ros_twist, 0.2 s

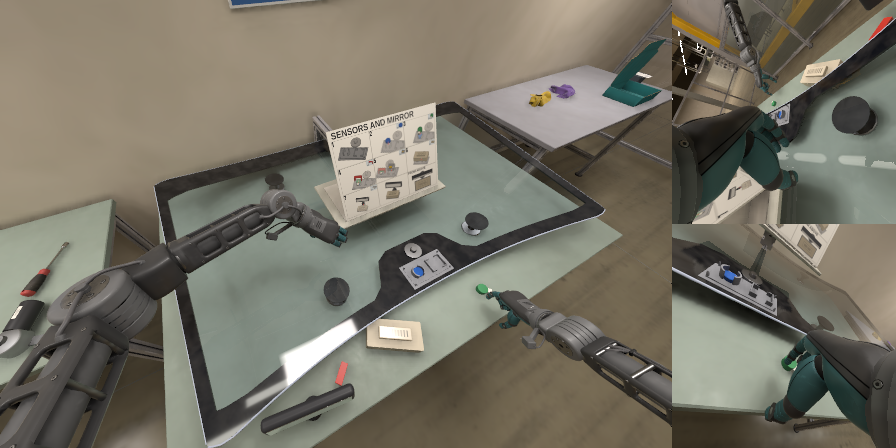R 483 -492 911, 5 -3 -100, 98 18 4, 48, tips 15 5 125, 16 93 126, 6 44 75, -10 41 66. L 623 55 1057, 40 -16 -90, 37 93 0, 39, tips 15 -20 124, 22 -74 125, 4 -74 125, -13 -75 122. Base. Camera 234 6 1654, 60 5 -80, 8 -100 0

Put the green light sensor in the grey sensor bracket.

right_twist: {linear: {x: 0.044, y: -0.006, z: 0.004}, angular: {x: -0.18, y: -0.01, z: 0.61}}
right_gripper: {position: 0.041}
right_thumb: {thumb_x: 0.001, thumb_y: 0.033, thumb_z: 0.000}
right_index: {index_x: 0.000, index_y: -0.023, index_z: 0.002}
right_middle: {middle_x: 0.000, middle_y: 0.000, middle_z: -0.009}
right_ring: {ring_x: 0.000, ring_y: 0.000, ring_z: -0.009}
left_twist: {linear: {x: 0.002, y: -0.136, z: 0.020}, angular: {x: 0.01, y: 0.00, z: 0.59}}
left_gripper: {position: 0.039}
left_thumb: {thumb_x: 0.000, thumb_y: 0.000, thumb_z: 0.000}
left_index: {index_x: 0.000, index_y: 0.000, index_z: 0.000}
left_middle: {middle_x: 0.000, middle_y: 0.000, middle_z: 0.000}
left_ring: {ring_x: 0.000, ring_y: 0.000, ring_z: 0.000}
cmd_vel: {linear: {x: 0.000, y: 0.000}, angular: {z: 0.00}}
